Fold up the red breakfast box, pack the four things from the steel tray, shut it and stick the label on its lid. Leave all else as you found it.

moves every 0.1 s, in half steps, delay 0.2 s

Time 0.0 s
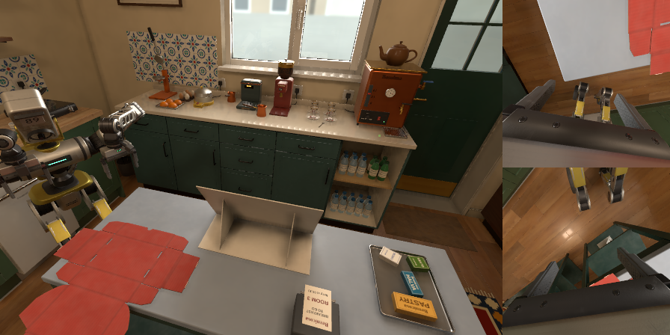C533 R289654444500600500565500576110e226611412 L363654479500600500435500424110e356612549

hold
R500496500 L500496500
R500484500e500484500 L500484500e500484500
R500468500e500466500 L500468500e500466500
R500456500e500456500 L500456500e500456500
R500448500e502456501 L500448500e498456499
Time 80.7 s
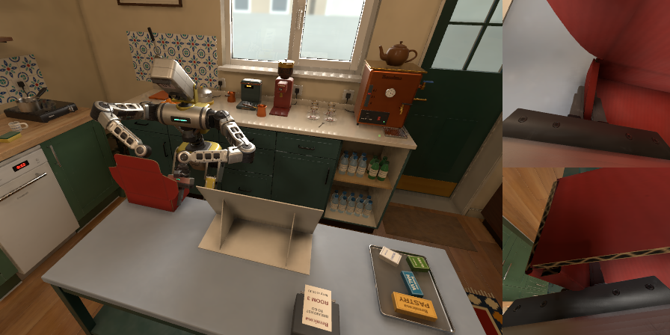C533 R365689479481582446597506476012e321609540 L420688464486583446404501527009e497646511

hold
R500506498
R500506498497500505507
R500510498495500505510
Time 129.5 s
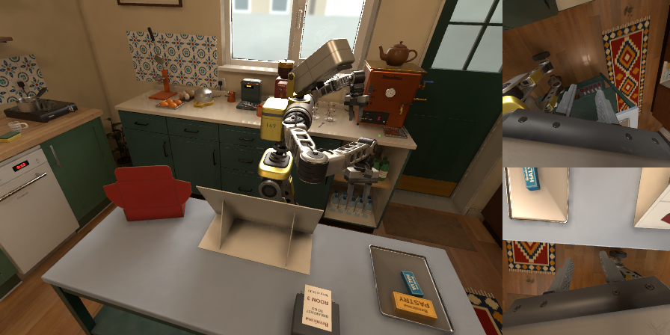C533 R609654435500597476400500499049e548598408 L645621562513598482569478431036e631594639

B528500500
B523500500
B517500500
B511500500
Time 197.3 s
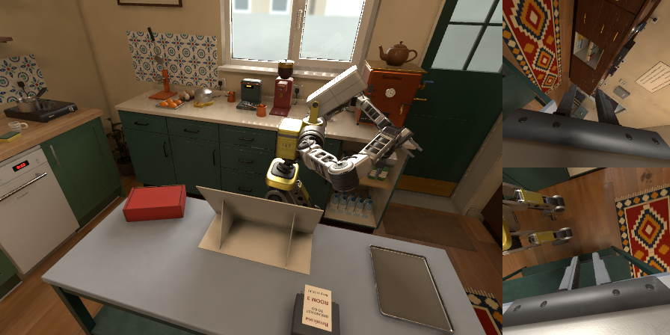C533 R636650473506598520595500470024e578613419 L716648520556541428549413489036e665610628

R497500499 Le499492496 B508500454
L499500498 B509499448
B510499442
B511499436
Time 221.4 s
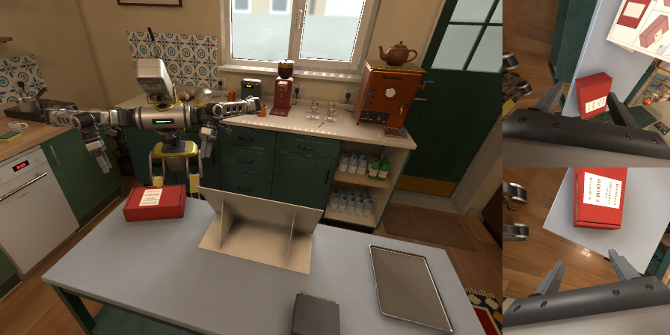C533 R350649473528593477538467414080e276611526 L450644496482587455489453413080e506609575

hold
hold
hold
hold
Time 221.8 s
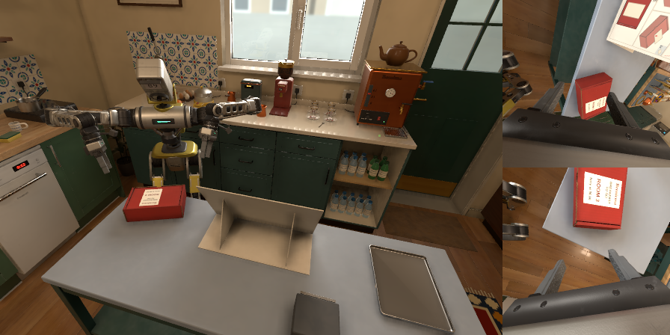C533 R350649473528593477538467413080e276611526 L450644496482587455489453413080e506609575

hold
hold
hold
hold
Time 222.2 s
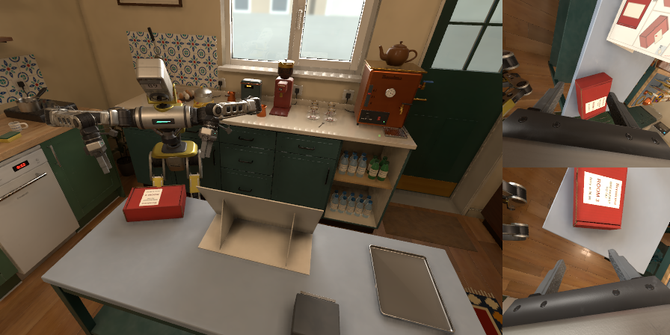C533 R350649473528593477538468413080e276611526 L450644496482587455489453413080e506609575

hold
hold
hold
hold
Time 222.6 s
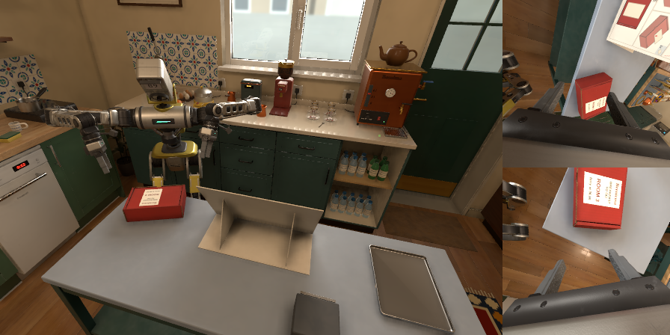C533 R350649473528593477538468413080e276611526 L450644496482587455489453413080e506609575

done
